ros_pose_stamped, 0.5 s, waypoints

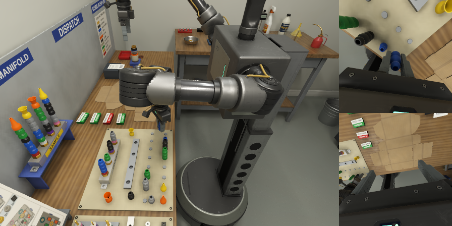R 556 -289 395, 0 0 -100, 0 -100 0, 110. L 383 72 68, 0 0 -100, 46 -89 0, 24. Base. Camera 379 734 726, -4 -76 -65, -100 4 2
right_pose: {position: {x: 0.5556, y: -0.2890, z: 0.3949}, orientation: {x: -1.000, y: 0.000, z: 0.000, w: 0.000}}
right_gripper: {position: 0.1100}
left_pose: {position: {x: 0.3833, y: 0.0723, z: 0.0685}, orientation: {x: 0.972, y: 0.236, z: 0.001, w: 0.001}}
left_gripper: {position: 0.0238}
base: {forward: 0.0000, left: 0.0000, turn_left: 0.000}

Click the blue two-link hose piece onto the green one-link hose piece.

right_pose: {position: {x: 0.5562, y: -0.2880, z: 0.3949}, orientation: {x: -1.000, y: 0.000, z: 0.000, w: 0.000}}
left_pose: {position: {x: 0.5366, y: 0.1910, z: 0.1244}, orientation: {x: 0.972, y: 0.237, z: 0.000, w: 0.000}}
left_gripper: {position: 0.0140}
